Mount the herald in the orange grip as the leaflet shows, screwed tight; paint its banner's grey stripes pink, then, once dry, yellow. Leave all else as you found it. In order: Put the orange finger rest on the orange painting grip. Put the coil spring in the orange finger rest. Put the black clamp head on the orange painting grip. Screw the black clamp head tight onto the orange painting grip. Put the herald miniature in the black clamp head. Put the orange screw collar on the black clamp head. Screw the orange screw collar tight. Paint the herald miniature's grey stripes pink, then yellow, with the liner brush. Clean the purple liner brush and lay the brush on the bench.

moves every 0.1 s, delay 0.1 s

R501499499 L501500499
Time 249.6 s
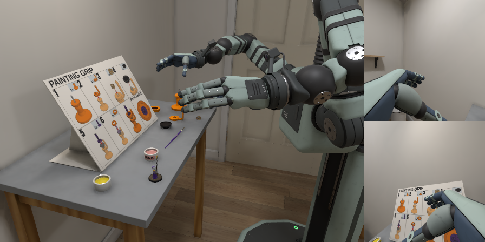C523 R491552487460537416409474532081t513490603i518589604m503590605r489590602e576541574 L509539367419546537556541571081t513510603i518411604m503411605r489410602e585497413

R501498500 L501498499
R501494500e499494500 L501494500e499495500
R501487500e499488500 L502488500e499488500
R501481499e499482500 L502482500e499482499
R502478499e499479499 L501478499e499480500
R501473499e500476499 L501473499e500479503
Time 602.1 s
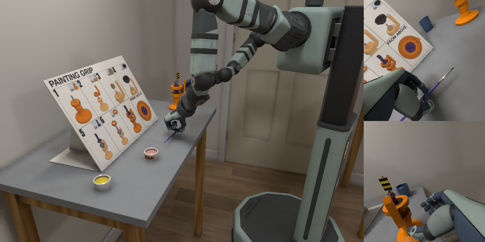C523 R504593563431544442436501577046t513510605i517568606m503568605r489569602e598540614 L494609480507599515590500456000t515469591i516456592m506462553r491464547e519496458

hold
hold
hold
L501499501
hold
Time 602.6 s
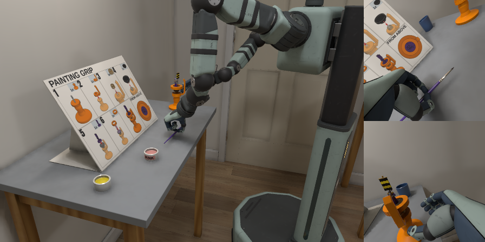C523 R504593563431544442436501577046t513510605i517568606m503568605r489569602e598540614 L494609480507599515590500456000t515469591i516456592m506462553r491464547e519497458

L502499501
hold
hold
hold
L501500500
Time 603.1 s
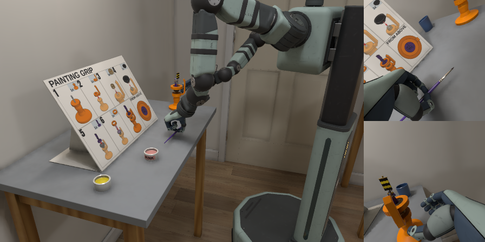C523 R504593563431544442436501577046t513510605i517568606m503568605r489569602e598540614 L495609480507599515590500456000t515469591i516456592m506462553r491464547e519497458

L501502500
L501504500
L501505500
L501505500
L501504500
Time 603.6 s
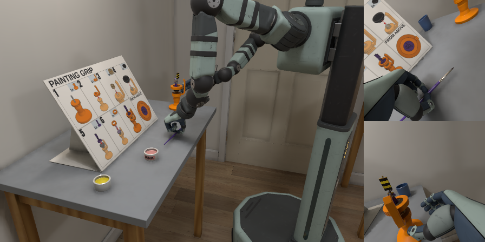C523 R504593563431544442436501577046t513510605i517568606m503568605r489569602e598540614 L494611480507599515590500456000t515469591i516456592m506462553r491464547e518498458

L501503500500500501500
L502502499
L502502500
L501502500
L501502500
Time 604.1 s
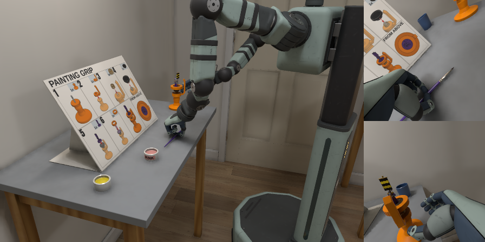C523 R504593563431544442436501577046t513510605i517568606m503568605r489569602e598540614 L494613480507599515590501456000t515469591i516456592m506462553r491464547e518501457

L501502500
L501499500
hold
hold
hold
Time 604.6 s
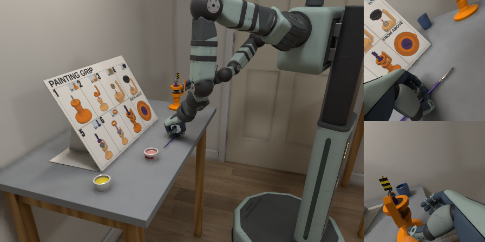C523 R504593563431544442436501577046t513510605i517568606m503568605r489569602e598540614 L494614480507599515590501456000t515469591i516456592m506462553r491464547e518501457

hold
hold
R508495506 L502499500t500494498i502509493
R515490511 Lt500499500i501502499
R519487515 L502498500t500501500i500499500
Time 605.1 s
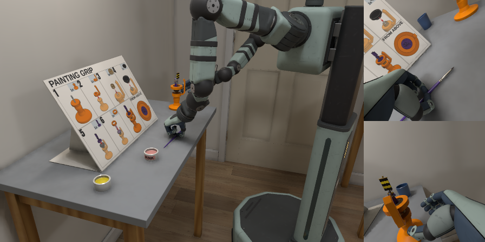C523 R505593564431544442436501577046t513510605i517568606m503568605r489569602e599539615 L494614480507599515590501456000t515469591i516456592m506462553r491464547e518501457

R519487515
R518486514 Lt500501500i500499500
R517483512 Lt500502500i500499500
R516481512 Lt500504500i499496500
R515480512 L501498500t499508501i498491500m500501504r500501503
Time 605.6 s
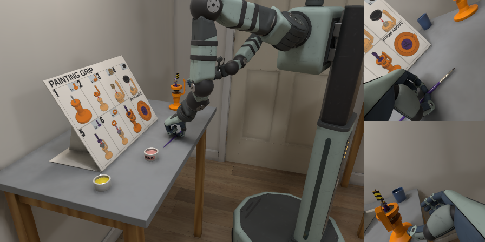C523 R513586571431544442436501577046t513510605i517568606m503568605r489569602e606532624 L494613480507599515590501456000t515470591i516455592m506462553r491464547e518501457

R514479511 L501495500t499510500i498488500m500501506r500502505
R514479510 L501492500t499511500i498487500m500502506r500502506
R514481510 L501489500t499511500i499488500m500500505r500501505
R512483509e515490509 L501485500t499508500i499491500m500500504r500500504
R508489506e510496506 L501480501
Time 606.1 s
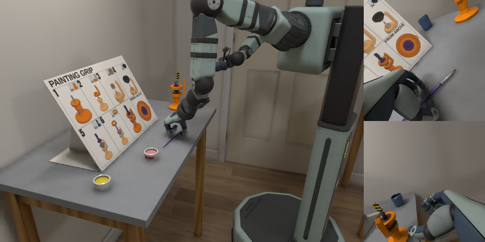C523 R520576577431544442436501577046t513510605i517568606m503568605r489569602e614524630 L494611480507599515590501456019t514483591i514439592m506464559r491466553e518498458

L502474501t500501499
L501465499501500503500
L501457497502500507500
L502453494503500511500m500500501
L502452492503500514500
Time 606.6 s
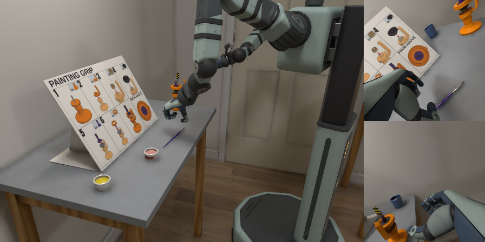C523 R522573579431544442436501577046t513510605i517568606m503568605r489569602e617523632 L494596480502599516590505456025t513487590i513434592m506464562r491466555e523485461

L501455492504499515500
L500460492504499515500e515486490
L500469493503500513500e507493496
L501478495502500510500e503496499
L501488498e502499498
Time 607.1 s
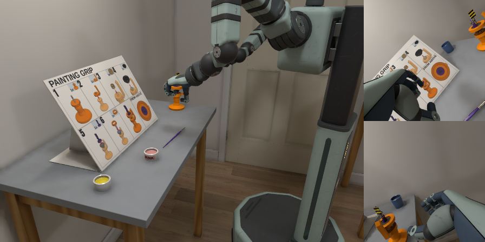C523 R522573578431544442436501577046t513510605i517568606m503568605r489569602e617523632 L494574476478595522586530458025t513487590i513434592m505464563r491466555e531475457

L501495499e502499499
hold
hold
hold
hold
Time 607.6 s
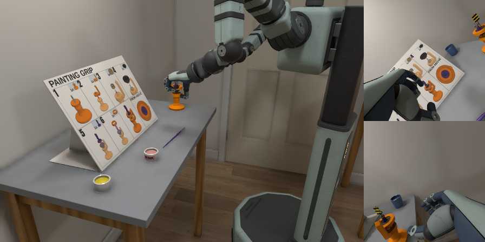C523 R522573578431544442436501577046t513510605i517568606m503568605r489569602e617523632 L493571475474594523584534458025t513487590i513434592m505464563r491466555e532475457

hold
hold
hold
hold
hold
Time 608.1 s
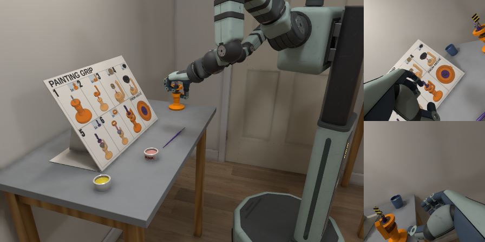C523 R522573578431544442436501577046t513510605i517568606m503568605r489569602e617523632 L493571475474594523584534458025t513487590i513434592m505464563r491466555e532475457

hold
hold
hold
hold
hold
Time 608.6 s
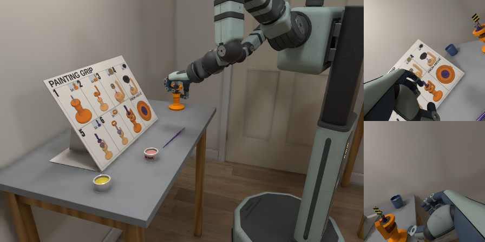C523 R522573578431544442436501577046t513510605i517568606m503568605r489569602e617523632 L493571475474594523584534458025t513487590i513434592m505464563r491466555e532475457

hold
hold
hold
hold
hold
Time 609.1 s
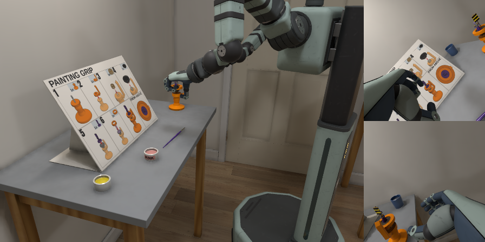C523 R522573578431544442436501577046t513510605i517568606m503568605r489569602e617523632 L493571475474594523584534458025t513487590i513434592m505464563r491466555e532475457

done
